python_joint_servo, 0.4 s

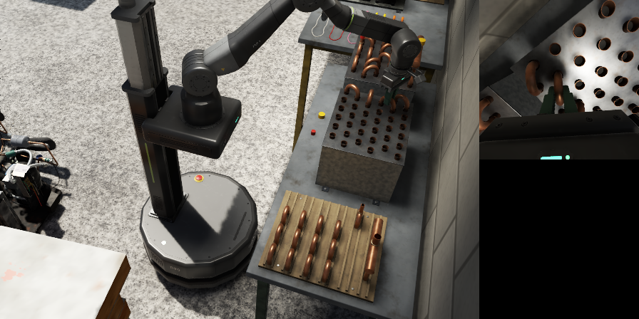R joints -24 57 52 0 71 -125, 686 215 230, 0 0 -100, -51 -86 0, 14. Torso joints 492. Base. Camera 601 -1128 1254, -23 64 -73, 94 33 0
arm.servo_j([-0.427, 0.991, 0.911, 0.004, 1.236, -2.180])
arm.gripper.move(0.014)
torso.move(0.492)
base.move(0.000, 0.000, 0.000)

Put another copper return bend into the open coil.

arm.servo_j([-0.430, 0.993, 0.917, -0.006, 1.230, -2.174])
arm.gripper.move(0.030)
